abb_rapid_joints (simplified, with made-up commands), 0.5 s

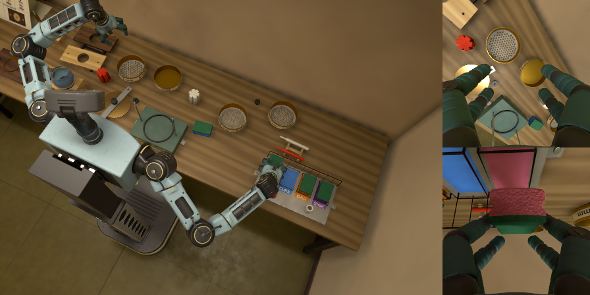R joints 128 134 -123 100 -91 52 56, 364 -604 890, 71 2 -71, -1 100 2, 41, tips 19 -28 131, 19 30 131, -19 24 131, -19 -24 131. L joints 99 52 -73 99 -93 102 9, 522 240 1122, 29 0 -96, 76 -60 23, 63, tips 19 39 131, 19 -40 131, -19 -40 131, -19 40 131. Torso joints 682. Base. Camera -196 -551 2283, 36 13 -93, 43 -90 4
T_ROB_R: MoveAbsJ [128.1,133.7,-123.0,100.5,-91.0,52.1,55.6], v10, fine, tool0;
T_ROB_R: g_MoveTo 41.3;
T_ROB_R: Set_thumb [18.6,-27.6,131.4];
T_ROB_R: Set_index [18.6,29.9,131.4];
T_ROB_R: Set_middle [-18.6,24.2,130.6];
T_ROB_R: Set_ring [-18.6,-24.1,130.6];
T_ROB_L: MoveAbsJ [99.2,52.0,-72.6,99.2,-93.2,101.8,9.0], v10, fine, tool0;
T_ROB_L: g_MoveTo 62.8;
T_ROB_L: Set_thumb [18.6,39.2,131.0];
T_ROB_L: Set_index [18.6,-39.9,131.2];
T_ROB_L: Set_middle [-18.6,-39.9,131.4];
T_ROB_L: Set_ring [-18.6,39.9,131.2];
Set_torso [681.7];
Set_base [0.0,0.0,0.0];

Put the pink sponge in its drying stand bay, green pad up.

T_ROB_R: MoveAbsJ [129.6,134.2,-127.1,96.7,-89.7,48.3,50.6], v60, fine, tool0;
T_ROB_R: g_MoveTo 25.9;
T_ROB_R: Set_thumb [18.6,-24.8,130.9];
T_ROB_R: Set_index [18.6,24.9,130.5];
T_ROB_R: Set_middle [-18.6,23.9,130.3];
T_ROB_R: Set_ring [-18.6,-23.9,130.3];
T_ROB_L: MoveAbsJ [99.2,52.0,-72.6,99.2,-93.2,101.8,9.1], v10, fine, tool0;
T_ROB_L: Set_index [18.6,-39.8,131.2];
T_ROB_L: Set_middle [-18.6,-39.8,131.5];
Set_base [0.0,-0.1,0.0];
